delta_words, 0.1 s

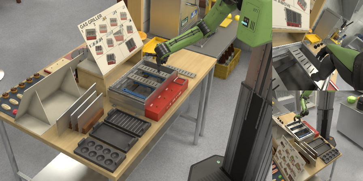R 138 1052 1640, -2 99 14, 19 -14 97, 60, tips 15 10 124, 24 84 125, 6 84 126, -10 40 66. Base. Camera 2008, 0 60 80, 100 0 0

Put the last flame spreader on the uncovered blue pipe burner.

R right 1 away 1 tipaway 0 open 1t500500500i500500500m500500500r500500500 B500500456
